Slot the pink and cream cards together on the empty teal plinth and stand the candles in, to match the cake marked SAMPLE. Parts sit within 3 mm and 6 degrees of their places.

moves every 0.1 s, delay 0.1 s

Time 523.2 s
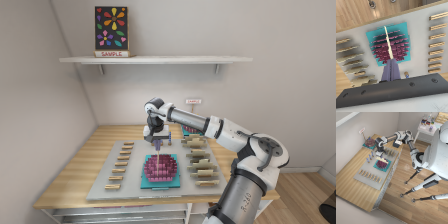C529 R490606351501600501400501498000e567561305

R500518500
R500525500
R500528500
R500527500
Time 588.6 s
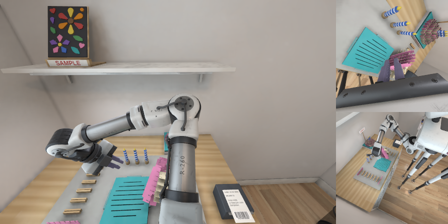C529 R450607330542585531549450571012e513538324

R508503497510514493500
R509503497510514493500
R508503497510514494500
R508503497510514494500
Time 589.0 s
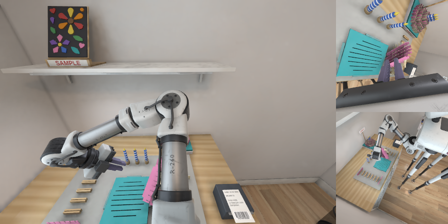C529 R454608329557576533556435551012e505535323

R508503497510514493500
R507503497509513493500
R507503497508512494500
R507503496508512495500
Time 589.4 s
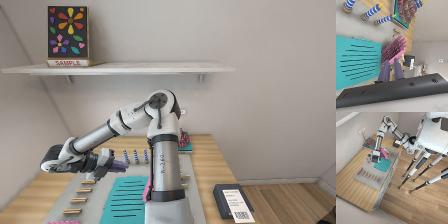C529 R457609328570565530558424530012e498535323

R507502496508512495500
R505502497508511495500e486497498
R505502497507510495500e486495496
R504502497506509496500e488495496
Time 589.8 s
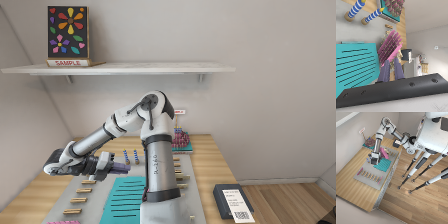C529 R460611326579556524556418511012e493536323

R504502498504506497500e492498497
R503502499504505498500
R503504500504505498500
R504506501505507497500e492502500
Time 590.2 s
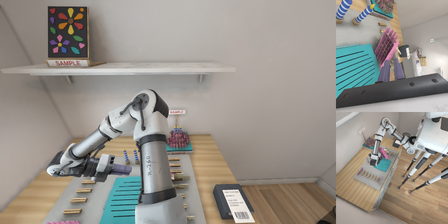C529 R462612325584551520552415499012e489534322

R506507501506509496500e489502499
R507508501507511495500e488503499
R507510502508512494500e488506501
R508511502509513494500e487507501
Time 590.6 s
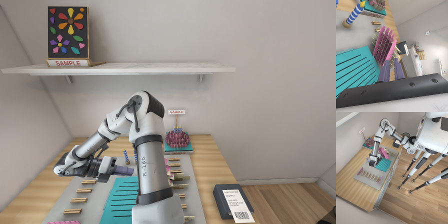C529 R464614326588545513546412486012e485536322

R508511502510514494500e488507501
R509511501510514493500e488509502
R508512502510514493500e489511503
R508512502510514493500e490511503
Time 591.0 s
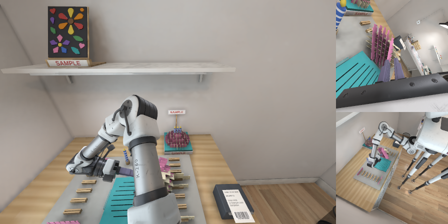C529 R467619326594535500533412466012e480539322

R508512501510514494500e492511503
R507511501510513494500e493511503
R507510501509513494500e495510503
R506510501508512495500e496510503
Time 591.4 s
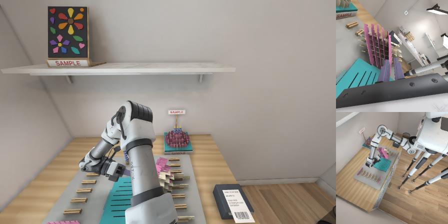C529 R471624327595527486516416448012e476544324

R505509501507510496500
R504507501506508496500
hold
hold
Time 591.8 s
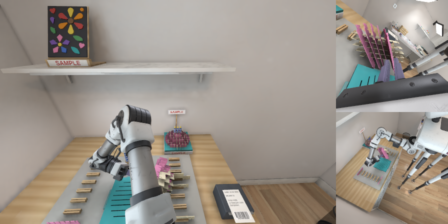C529 R473627328594523474502421438012e475547325

hold
R503501499500505504500e513499504
R507502498500509508500e527499508
R509503498501511509500e536500509
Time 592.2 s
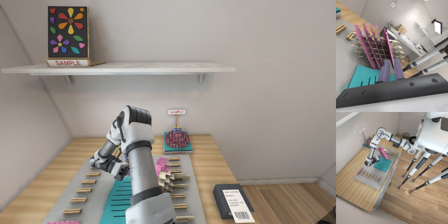C529 R473628327593524471501422438012e477548326

R508503498501510509500e534502508
R504501499500507506500e523502505
hold
R500500500
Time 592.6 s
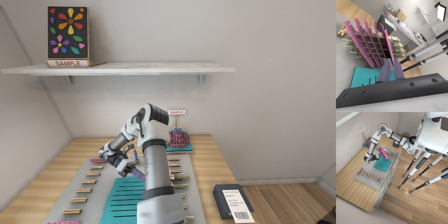C529 R476629327584535459501422437012e489548329

hold
R501500499
R502501498
R504501498501501499500e506504502
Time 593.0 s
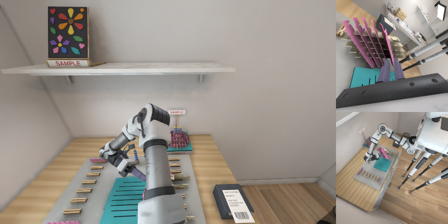C529 R477629327584535459501422437012e490548329

R505502498e508504502
R506502498e508503502
R505502497e507502502
R505502497500501500500e507503502
